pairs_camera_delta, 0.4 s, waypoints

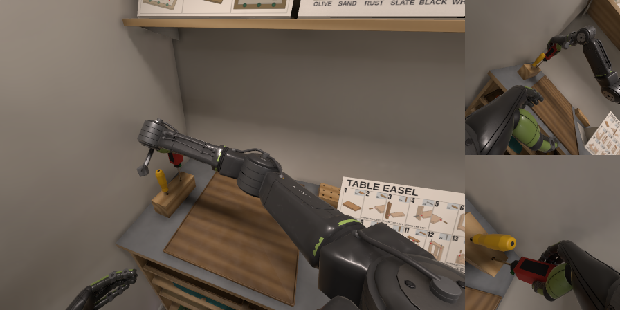R -230 -18 714, 38 23 90, -87 -23 43, 36, tips 15 21 124, 21 73 125, 4 71 126, -11 70 122, -28 68 109. L -227 307 408, 94 -5 34, 33 46 -82, 80, tips 15 1 124, 21 -95 125, 4 -95 125, -12 -95 122, -27 -96 106. Base. Head -32 36. Camera 642, 0 -81 -59

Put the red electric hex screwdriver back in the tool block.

R: position x=+0 y=+4 z=+3 grip=-15 thumb thumb_x=+0 thumb_y=+41 thumb_z=-17 index index_x=-1 index_y=-22 index_z=-6 middle middle_x=+0 middle_y=-14 middle_z=-4 ring ring_x=+0 ring_y=-6 ring_z=-2 little little_x=+0 little_y=-2 little_z=+0 | L: position x=+0 y=+0 z=+0 grip=+1 thumb thumb_x=-1 thumb_y=+1 thumb_z=+0 index index_x=+0 index_y=+0 index_z=-1 middle middle_x=+0 middle_y=+0 middle_z=+0 ring ring_x=+0 ring_y=+0 ring_z=+0 little little_x=+0 little_y=+0 little_z=+0 | base forward=+0 left=+0 turn_left=+0.0
